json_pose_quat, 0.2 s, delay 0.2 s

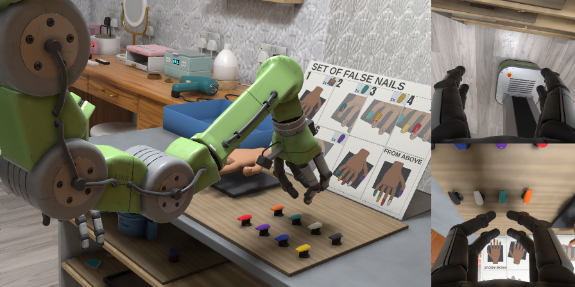R 663 -147 834, 43 0 -90, -1 100 -1, 17, tips 18 -19 145, 18 14 145, -18 14 145, -18 -14 145. L 340 207 683, -1 0 -100, 11 -99 0, 126, tips 18 74 147, 18 -74 147, -18 -74 147, -18 74 147. Base. Camera -178 -838 1246, 63 72 -29, 77 -64 7
{"right": {"position": [0.663, -0.147, 0.834], "rotation": [0.218, -0.003, 0.976, -0.002], "gripper": 0.017, "thumb": [0.018, -0.019, 0.145], "index": [0.018, 0.014, 0.145], "middle": [-0.018, 0.014, 0.145], "ring": [-0.018, -0.014, 0.145]}, "left": {"position": [0.340, 0.207, 0.683], "rotation": [0.001, 0.998, 0.055, -0.005], "gripper": 0.126, "thumb": [0.018, 0.074, 0.147], "index": [0.018, -0.074, 0.147], "middle": [-0.018, -0.074, 0.147], "ring": [-0.018, 0.074, 0.147]}, "base": [0.000, 0.000, 0.000]}

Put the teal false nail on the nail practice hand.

{"right": {"position": [0.662, -0.146, 0.803], "rotation": [0.217, -0.003, 0.976, 0.002], "gripper": 0.024, "thumb": [0.018, -0.020, 0.147], "index": [0.018, 0.019, 0.146], "middle": [-0.018, 0.020, 0.146], "ring": [-0.018, -0.019, 0.146]}}
